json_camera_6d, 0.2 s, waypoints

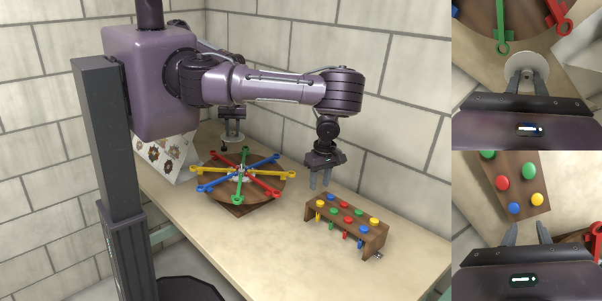R 310 112 1100, 1 88 48, -92 19 -33, 40. L 28 -72 1368, 1 88 47, -99 -5 12, 29. Base. Camera 743, -1 -88 -47
{"right": {"position": [0.310, 0.112, 1.100], "rotation": [0.384, 0.438, -0.813, -0.923, 0.192, -0.332], "gripper": 0.040}, "left": {"position": [0.028, -0.072, 1.368], "rotation": [-0.129, 0.469, -0.874, -0.992, -0.050, 0.120], "gripper": 0.029}, "base": [0.000, 0.000, 0.000]}

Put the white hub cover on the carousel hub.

{"right": {"position": [0.310, 0.112, 1.100], "rotation": [0.384, 0.437, -0.813, -0.923, 0.193, -0.332], "gripper": 0.040}, "left": {"position": [0.035, -0.052, 1.312], "rotation": [-0.130, 0.467, -0.875, -0.991, -0.050, 0.121], "gripper": 0.000}, "base": [0.000, 0.000, 0.000]}
